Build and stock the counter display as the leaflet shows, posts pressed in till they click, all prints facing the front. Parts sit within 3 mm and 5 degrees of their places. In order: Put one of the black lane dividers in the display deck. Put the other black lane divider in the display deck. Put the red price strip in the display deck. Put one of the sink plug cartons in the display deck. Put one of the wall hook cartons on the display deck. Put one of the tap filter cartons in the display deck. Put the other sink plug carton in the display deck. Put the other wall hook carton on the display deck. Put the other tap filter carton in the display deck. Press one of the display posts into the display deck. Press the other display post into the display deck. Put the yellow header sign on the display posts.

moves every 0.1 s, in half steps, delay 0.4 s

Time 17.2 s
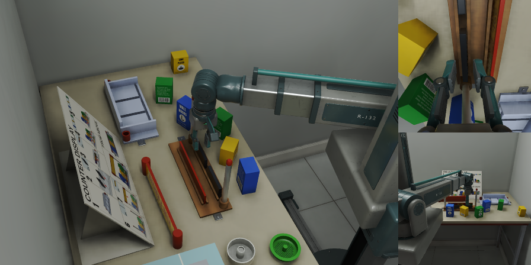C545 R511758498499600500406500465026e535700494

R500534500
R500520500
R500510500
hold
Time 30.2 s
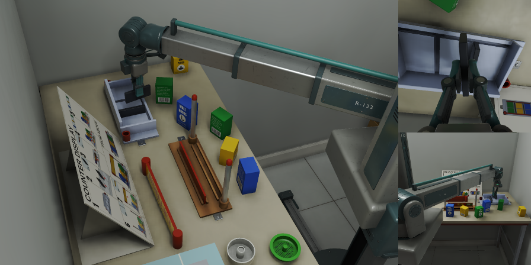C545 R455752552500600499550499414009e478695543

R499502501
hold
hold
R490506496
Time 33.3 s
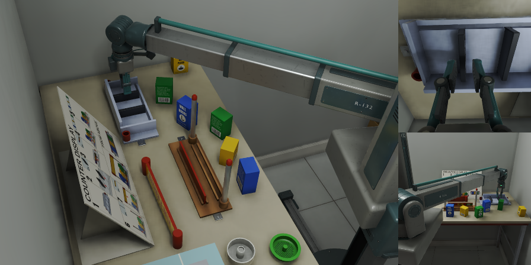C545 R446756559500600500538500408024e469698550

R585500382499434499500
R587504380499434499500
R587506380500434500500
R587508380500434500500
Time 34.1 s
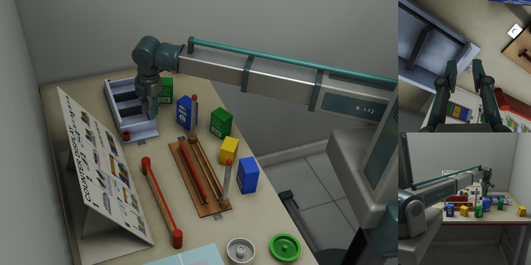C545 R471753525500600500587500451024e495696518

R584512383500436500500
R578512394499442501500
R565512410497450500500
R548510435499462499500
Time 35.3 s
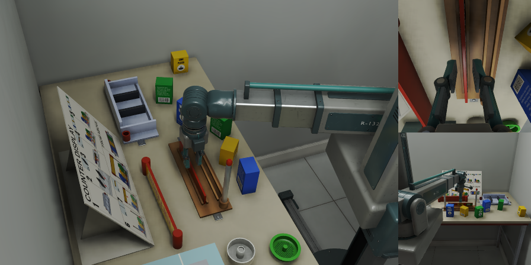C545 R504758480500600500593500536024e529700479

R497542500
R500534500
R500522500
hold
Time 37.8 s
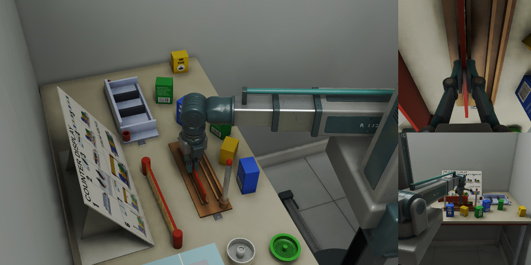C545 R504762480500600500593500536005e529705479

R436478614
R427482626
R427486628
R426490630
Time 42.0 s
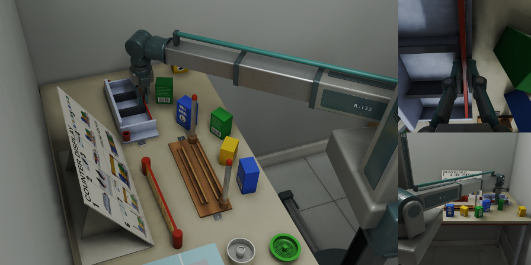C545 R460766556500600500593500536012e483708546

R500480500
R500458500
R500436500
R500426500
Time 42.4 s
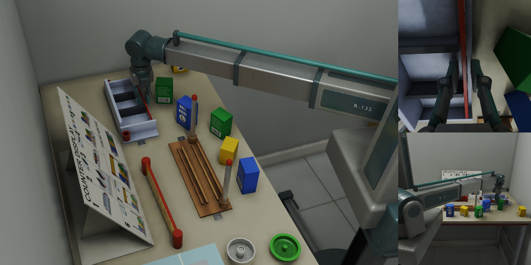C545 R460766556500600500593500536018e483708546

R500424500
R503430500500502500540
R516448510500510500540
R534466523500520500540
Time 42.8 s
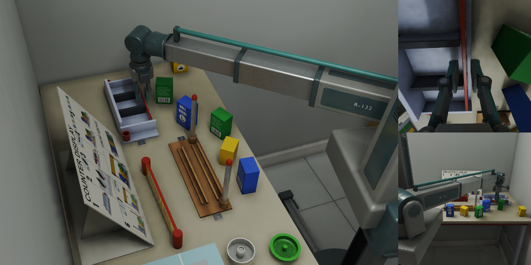C545 R460761556500600500593500536018e483703546

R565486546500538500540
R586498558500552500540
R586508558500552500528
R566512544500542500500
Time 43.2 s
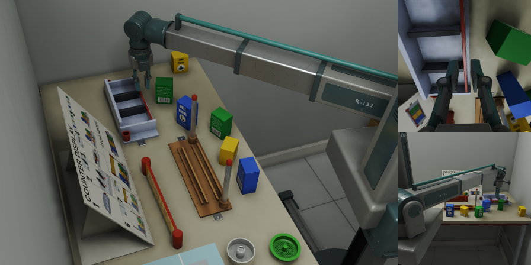C545 R461749556500600500594500534022e484692547

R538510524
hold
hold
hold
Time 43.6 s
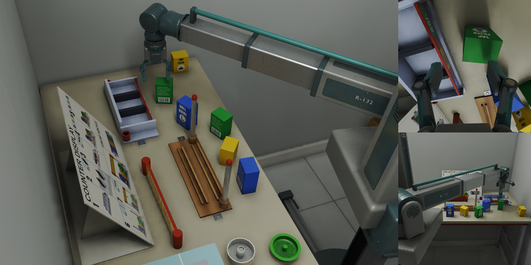C545 R473747565500600500600500509074e495691554

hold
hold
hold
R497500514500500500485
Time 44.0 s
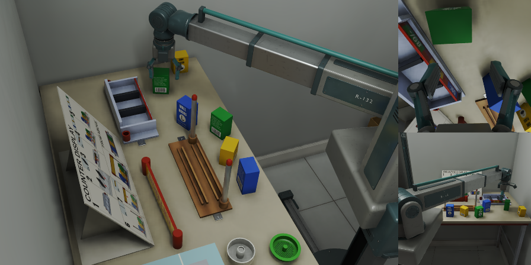C545 R478748568500600500600500499074e500692556

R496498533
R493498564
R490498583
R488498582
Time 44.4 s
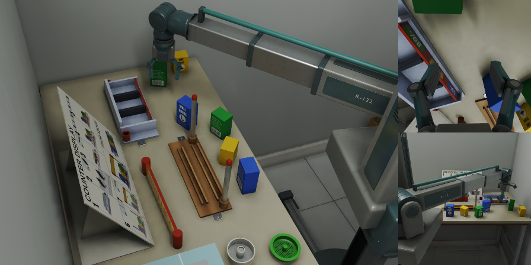C545 R478748568500600500600500499074e500692556

R490498564
R494498534
hold
hold
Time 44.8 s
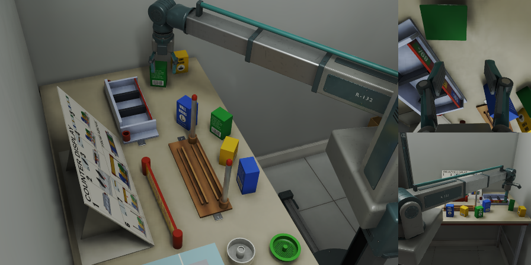C545 R476748579500600500600500499059e498692564

hold
R506496492500506500515
R514492477500514500500
R530486453500530500500
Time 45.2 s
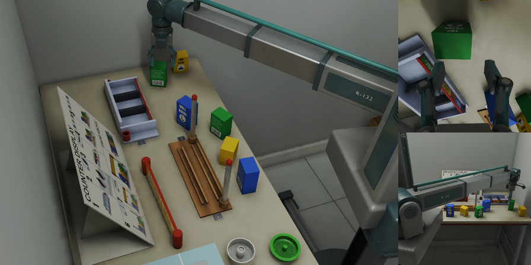C545 R475748585500600500600500499059e497691572

R546482429500544500500
R563478404501560499500
R575476386500570500500
R583476376500578500500
R584478374500580500500
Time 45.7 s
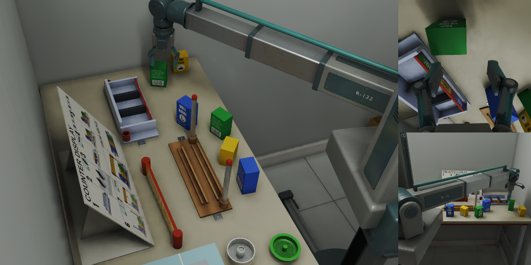C545 R477747582500600500600500491073e499690569

R583480373499582499500
R583482373499582499500
R584484372499582499500
R583490373500580500500
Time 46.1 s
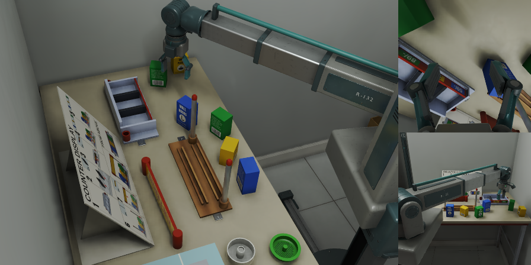C545 R490743564500600500589500454074e512687552

R583496373500580500500
R583504373500580500500
R584514374499582499500
R583524376497580500500
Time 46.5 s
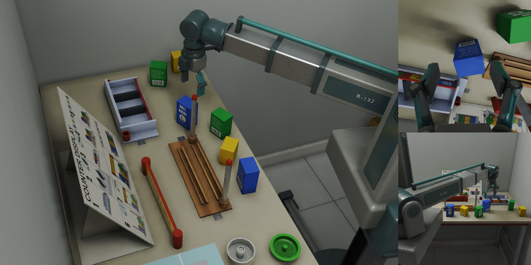C545 R504739542500600500557500418074e527684531

R574538387497572500500
R563550404499562501500
R546554429500546500500
R530552453500532500500
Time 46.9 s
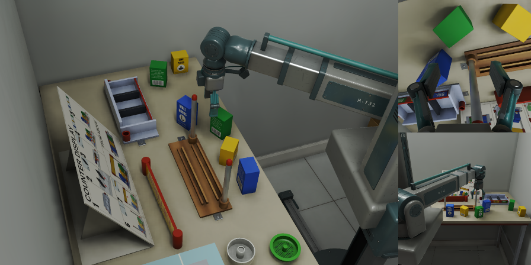C545 R519740520500600501512501401074e542685511

R516534476
hold
R501504499
R501500501499500499500
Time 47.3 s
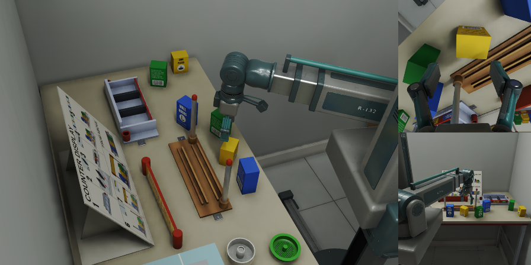C545 R531747502500600500474500404074e555691496

hold
R500500500
R500504500
R499518499
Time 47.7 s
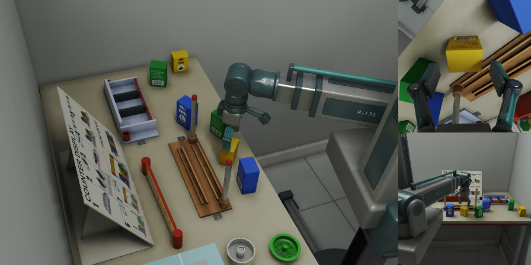C545 R533752499500600500467500406074e557695494

R500534500
R500546500
R500548500
R500538500
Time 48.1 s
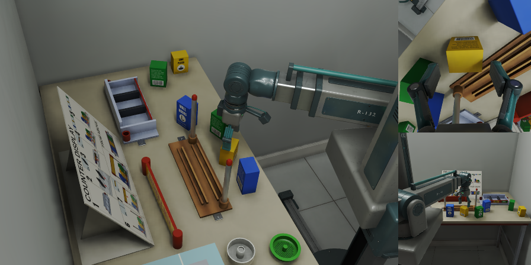C545 R533752499500600500467500406074e557695494

R500524500
hold
hold
R500500500
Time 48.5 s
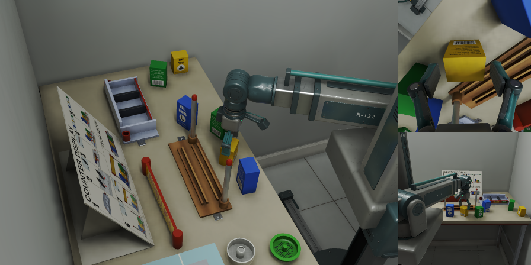C545 R533759499500600500467500406074e557700494

R500500500500500500481
hold
hold
hold
hold
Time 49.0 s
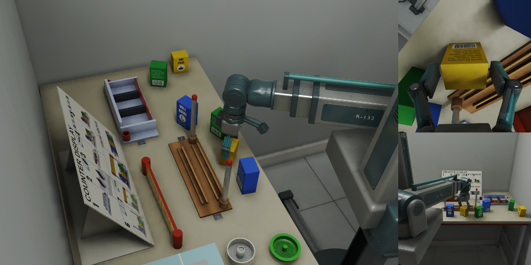C545 R533762499500600500467500406074e557703494

hold
hold
hold
R500488500
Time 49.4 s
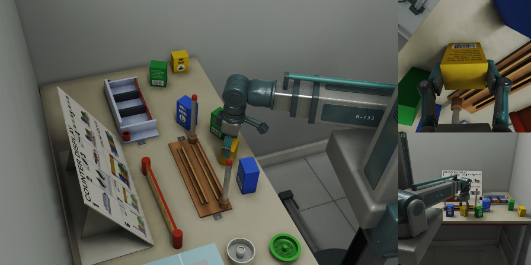C545 R533762499500600500467500406057e557703494

R497476500500502500500
R486462497500508500500
R470456496500516500500
R441452491500532500500
R411452490500550500500
R378456491500568500500
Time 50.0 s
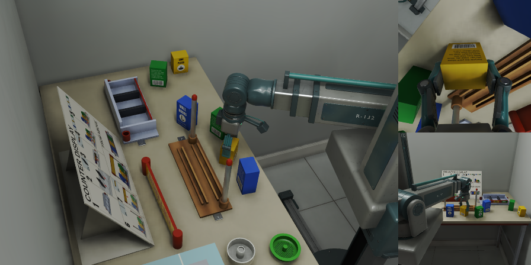C545 R533760499500600500467500406057e557701494

R360460495500580500500
R353462505500588500500
R356464516501592501500
R361466528501592501500
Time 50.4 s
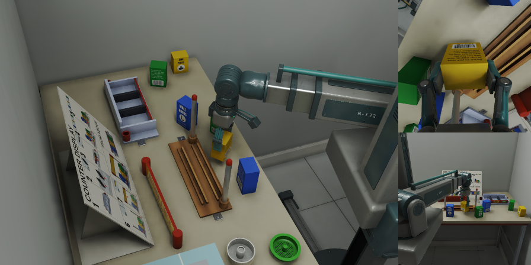C545 R524752498500600500452500412057e548695493

R368470538500592500500
R375472550500592500500
R384474562500594500500
R391480575501594501500
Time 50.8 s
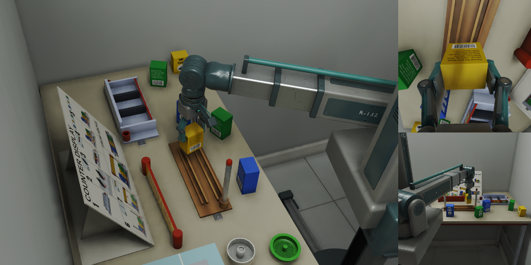C545 R500745498500600500416500447057e524689494

R398484584501592501500
R405490597501592501500
R410494609501592501500
R419500620499592501500
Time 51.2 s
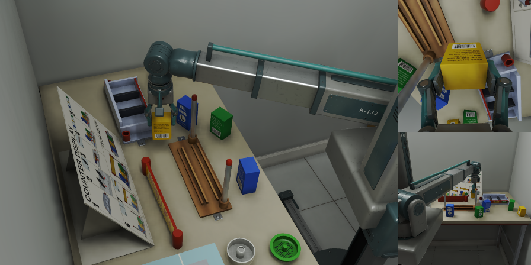C545 R477740506501600500400501499057e501685501

R426506627500590500500
R439516623500582500500
R450526612501570501500
R467538586501552501500
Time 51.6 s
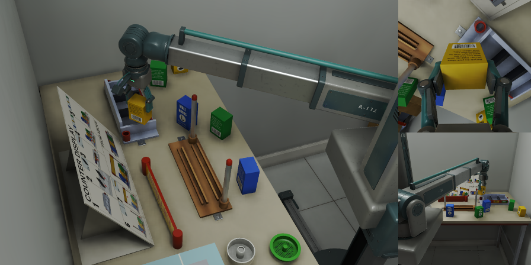C545 R460738522501600500415500552057e484683515

R480542559501534501500
R491534531500518500500
R496518513
hold
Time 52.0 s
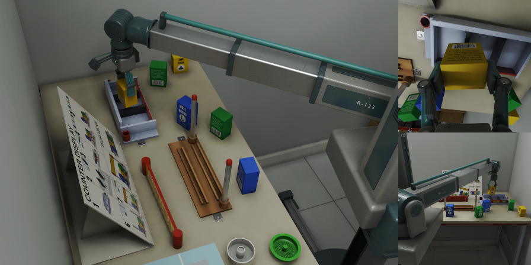C545 R448740543501600500450501587057e472685535

hold
hold
R489506494501500501500
R479514490
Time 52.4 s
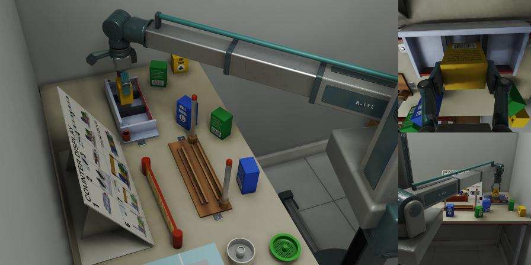C545 R446746550500600499464501593057e469690542

R479528490
R487538496
R496542499
R500538500
R500528500
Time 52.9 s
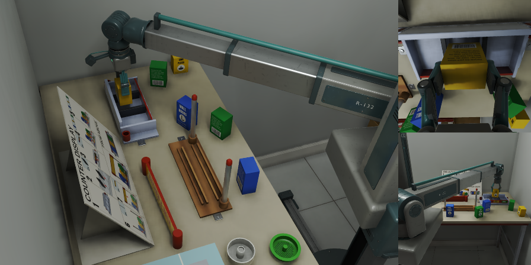C545 R444747550500600500464500593057e468691541

R500516500
hold
R500502500
hold
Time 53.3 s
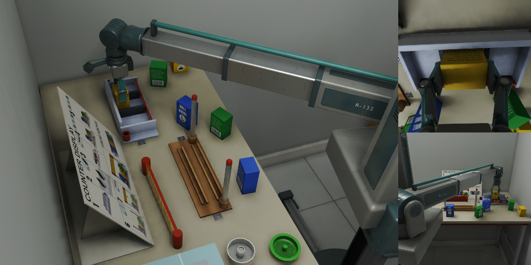C545 R443754549500600500464500593057e466697541

hold
R500500500500500500508
hold
hold
hold
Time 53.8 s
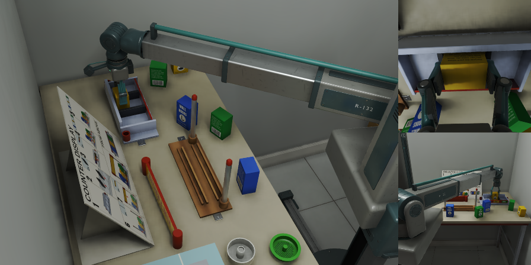C545 R443756549500600500464500593057e466699541

hold
hold
hold
hold
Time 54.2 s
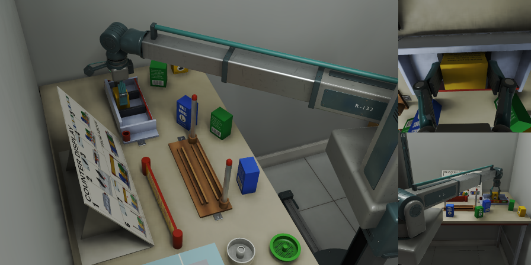C545 R443756549500600500464500593065e466699541

R500484500500500500509
R500468500
R500452500
R501448499
R511454497500498500500
R524462496500494500500
R550470490500488500500
R574478486500482500500
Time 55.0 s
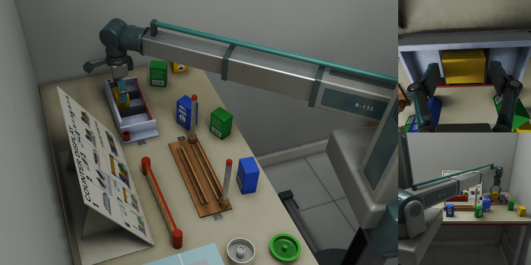C545 R443752549500600500464500593074e466695541

R600488479500476500500
R619494478500472500500
R630500475500468500500
R634504474501468499500
